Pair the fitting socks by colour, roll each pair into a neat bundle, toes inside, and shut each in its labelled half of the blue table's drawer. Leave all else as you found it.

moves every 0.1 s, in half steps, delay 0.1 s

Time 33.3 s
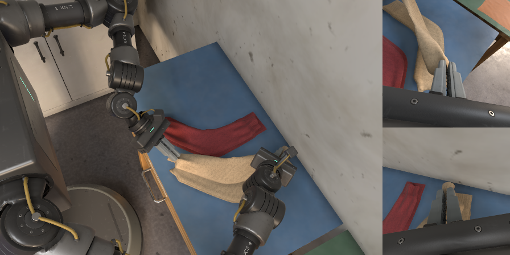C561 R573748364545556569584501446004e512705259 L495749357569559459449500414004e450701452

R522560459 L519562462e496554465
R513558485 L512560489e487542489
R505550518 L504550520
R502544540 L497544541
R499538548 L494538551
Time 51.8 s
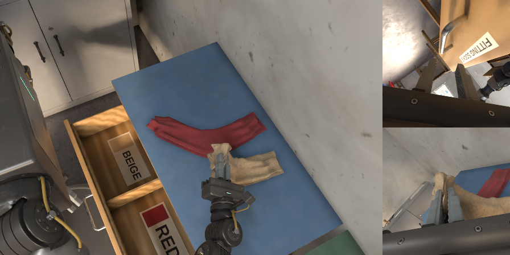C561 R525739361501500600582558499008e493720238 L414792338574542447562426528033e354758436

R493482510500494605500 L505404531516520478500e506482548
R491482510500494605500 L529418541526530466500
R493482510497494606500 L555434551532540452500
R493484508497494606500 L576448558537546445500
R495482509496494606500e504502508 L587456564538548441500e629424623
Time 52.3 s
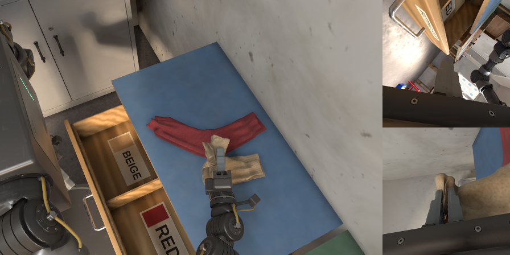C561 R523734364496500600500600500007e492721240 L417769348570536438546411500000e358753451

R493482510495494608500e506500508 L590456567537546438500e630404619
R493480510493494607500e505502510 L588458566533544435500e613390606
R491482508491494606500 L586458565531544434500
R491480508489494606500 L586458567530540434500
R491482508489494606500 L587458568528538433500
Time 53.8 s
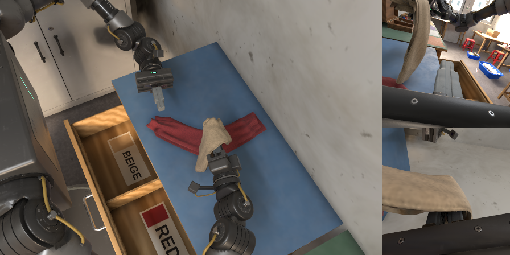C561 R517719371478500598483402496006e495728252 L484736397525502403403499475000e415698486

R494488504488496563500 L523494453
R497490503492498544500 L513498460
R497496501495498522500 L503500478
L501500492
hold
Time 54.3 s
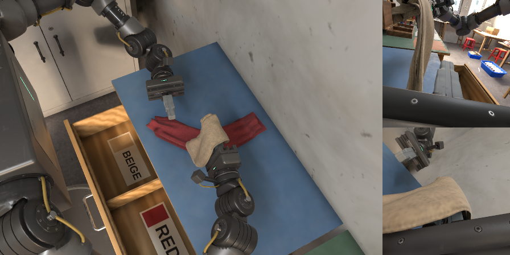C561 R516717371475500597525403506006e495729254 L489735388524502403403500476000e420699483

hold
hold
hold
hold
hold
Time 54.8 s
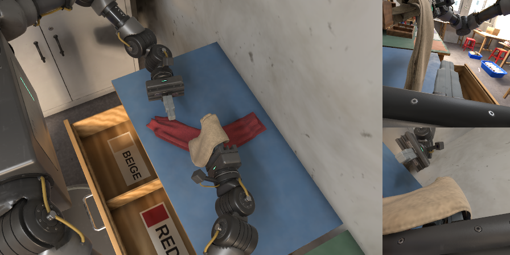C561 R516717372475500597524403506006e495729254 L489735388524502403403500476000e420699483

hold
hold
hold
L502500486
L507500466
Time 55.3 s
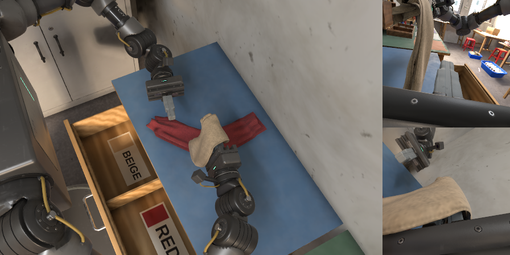C561 R516717372475500597524403506006e495729254 L489735388524502403403500476000e420699483

L513500439
L519500416498500499500
R500500500499500502500 L523500396e558522443
L528500392e563520434
L536502402499500502500
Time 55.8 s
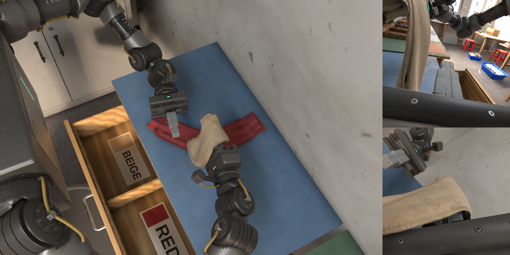C561 R516717372475500597525403506006e495729254 L493736371524501403403500476000e430704474

L545504424
L562504459498500499500
L575504490
L586496515
L590488529
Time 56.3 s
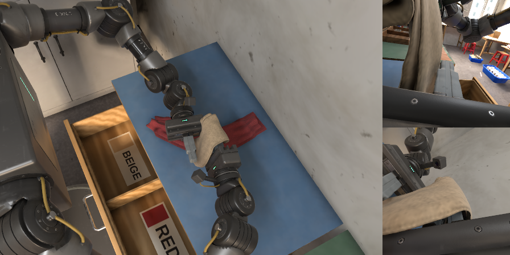C561 R516717372475500597525403506006e495729254 L507736355523499403403500477000e442708458

L587472536
L577460535
L563440533
L547428530
L526418525
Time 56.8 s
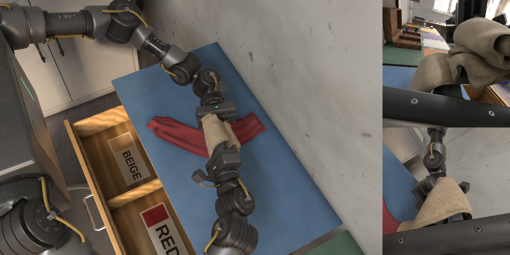C561 R516717372475500597525403506006e495729254 L529726364524500403403500476000e451701451

L503412522
L474418515
L451426509
L430446503
L417470497
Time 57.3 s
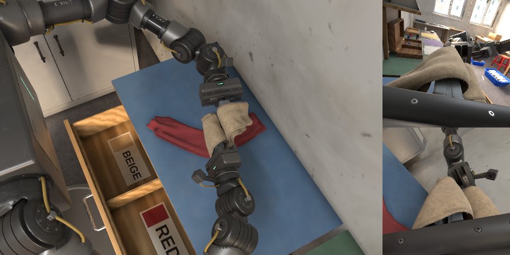C561 R516717372475500597525403506006e495729254 L525706368524500403403500476000e446689463

L414500493
L416524492e465508537
L427550498e467518529
L443560509e470528522
L457558530
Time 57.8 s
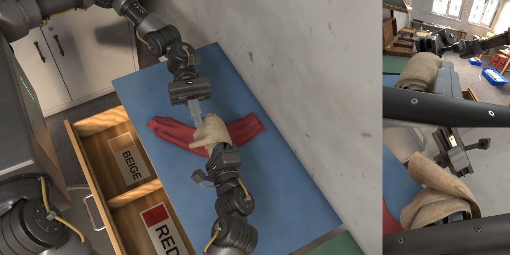C561 R516717372475500597525403506006e495729254 L504711367524500403403500476000e436692473

L469546551502500501540
L486530563511500504540
L501514561522502505540
L524500550536502507540
L543494537547502511540
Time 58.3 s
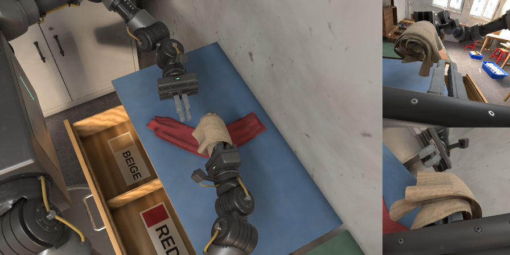C561 R516717372475500597525403506006e495729254 L499719379524507403403500476014e430689479

L550488527553500513540
L549486524551500512539
L536490518541500509500
L524492512528500505500
L512496508514500502500
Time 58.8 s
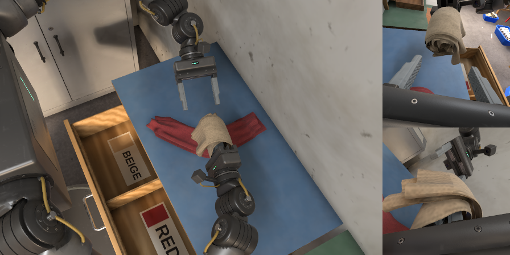C561 R516717371475500597525403506006e495729254 L511717387520550416403499476082e439661473

hold
hold
hold
hold
hold
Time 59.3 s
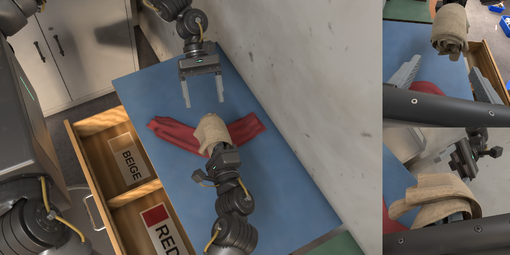C561 R516717372475500597525403506006e495729254 L512716388520553417403500476082e440659472

hold
hold
hold
hold
hold
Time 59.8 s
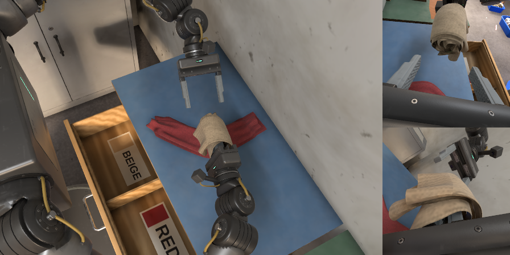C561 R516717372475500597525403506006e495729254 L512716388520553417403500476082e440659472

hold
hold
hold
L500502494
L502504486
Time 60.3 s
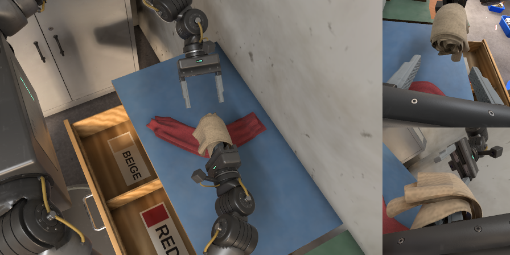C561 R516717372475500597525403506006e495729254 L512716388520553417403500476082e440660472

L505506477
L508506469
L508508461
L509510459
L508510461
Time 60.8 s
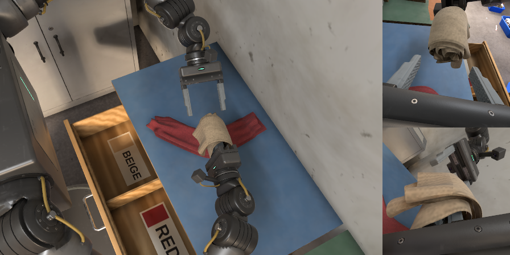C561 R516717372475500597525403506006e495729254 L514718380520553417403500476082e444661467

L507508464
L506506475
L503504484
L501502492
hold
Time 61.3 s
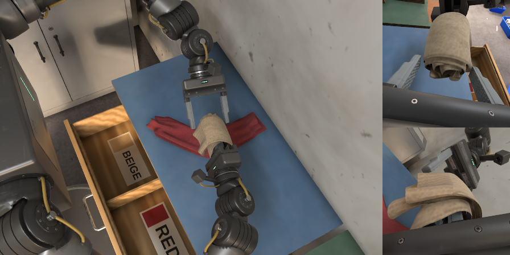C561 R516717372475500597525403506006e495729254 L515720373520553417403500476082e448663463

hold
L500500500501500498460
L500500500501500498460
L500498500500500500460
L497498501500500500460
L498500499500500500490
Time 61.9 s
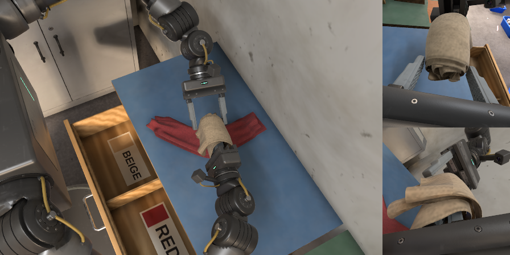C561 R516717372475500597525403506006e495729254 L515720373520553418403500476057e448663463

L498500499500500500490
L498500499500500500490
L498500499500500500490
L498500499500500500490
L498500499500500500490
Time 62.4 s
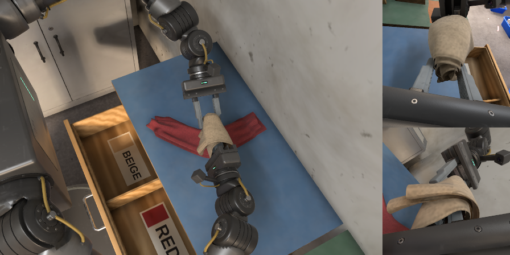C561 R516717372475500597525403506006e495729254 L515720373521553418403501476035e447663464

R500498500500502500500 L498500499500500500490
L498500499500500500490
L498500499500500500490
R502500501
hold
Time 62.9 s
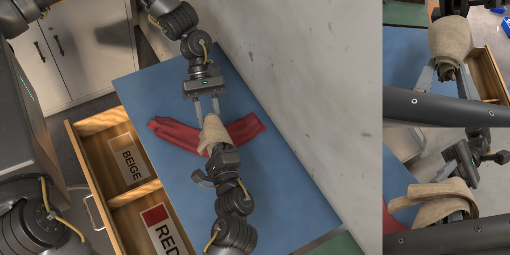C561 R515717372475500597524403506006e495729253 L515720373521553418403500476034e447663464

hold
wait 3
R500498500500500500521
hold
hold
R502500501
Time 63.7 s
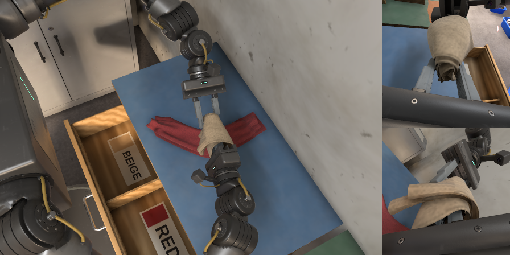C561 R515717372475500597524403506006e495729254 L515720373521553418403500476034e447663464

hold
hold
hold
L501498498500502500490
R497500501 L501498498500502500490
L501500498500500500490
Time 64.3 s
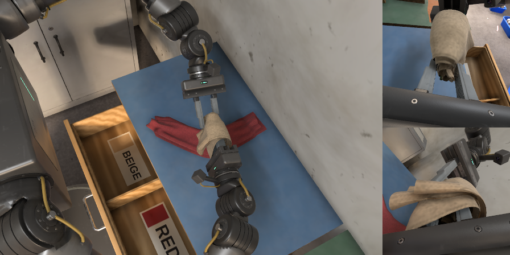C561 R516717371475500597524403506023e495729253 L515720373520553418403500476029e448663463

R497500501500500500490 L501500498500500500490
L501500498500500500490
L501498498501500498490
R497498503501500503500 L499500496501500498490
L501500496501500498490
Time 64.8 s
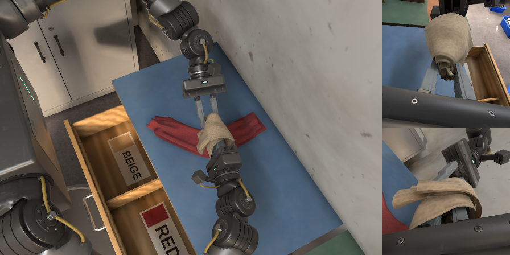C561 R516717371476500597524403506016e495728253 L515720374520553418403500476024e447663463

R498498499501500496500 L501500496498500499490
R500498494503500490510
R502498482506500481500
R506500468507500471500 L499502497501500498490
R509500459510500463491 L499500497503500499491
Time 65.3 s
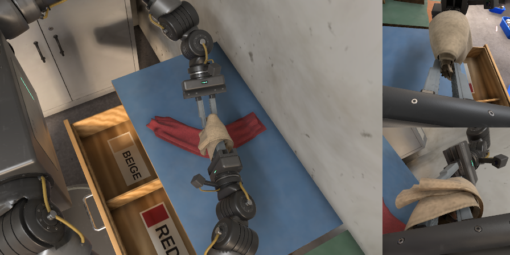C561 R517717368476500597511401503024e495727250 L515720373520552417403500477016e448663463

R511500451510500457490 L499500502502498501492
R512498449510500455490 L499500504500498500493
R512498449510500455500 L501500504500500500494
R511500451510500455503 L499500502500500500494
R510502451510500457500 L500500500500500500494
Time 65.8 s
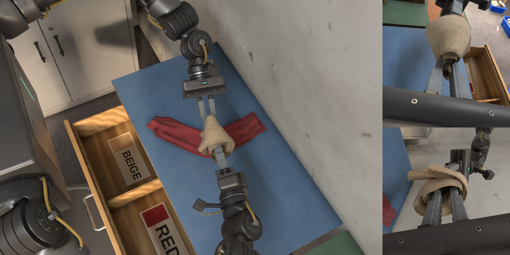C561 R520717355476500597472404493017e492721239 L515720373520553418403500476012e448663463

R508500454511500459500
R509498459510498463500
R508500469507498471500
R507500479504500480500
R501500490501500490500
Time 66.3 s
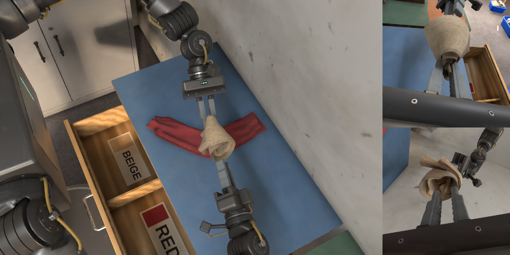C561 R522717345475500597445417486017e490716232 L515720373520553418403500476012e448663463

R499500497501500496500
hold
hold
R499500497502500488538 L485506501e493496508
R496502494503502472500 L465516504e486498519
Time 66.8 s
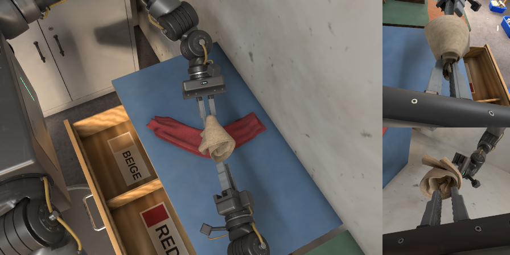C561 R522717345476500597441420485017e490716232 L514721373520553418403500476012e447663464

R492506491504504447500 L439530508
R489508488507504425500 L415544510
R486512485510504409500 L395556513
R487512483511504401500 L386560514
R487512481508502396500e484462465 L382562515501498503500
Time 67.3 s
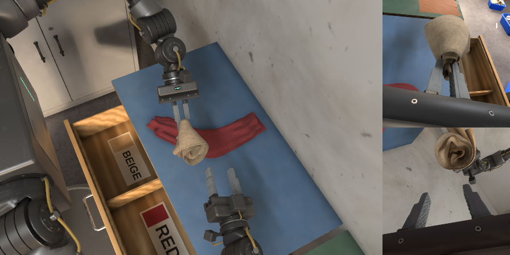C561 R520719342480506598407467483055e488712227 L495731375521553418403501476012e440667472

R487512481506500395500 L383562513505494504500
R487512481504498394500 L384562513508490502500
R485514481503498394500 L384564513510488503500e454540533
R487512481500496395500 L388564515509486505500
R487512481500492395500 L395570515511486506500
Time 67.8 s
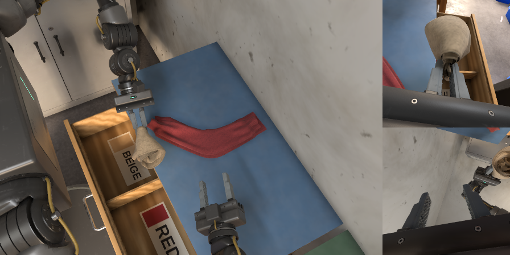C561 R517723337489514598420558483055e484703218 L465747378526558423405500468012e427677483

R487512481498490394500 L411584509511484506500
R487512483496490396500 L436596505511484506500e451604503
R485514481494488395500 L458616501511484506500e455614490
R485512481491486396500 L475624498511484504500e467606477
R487514481489484396500 L484622497511486504500
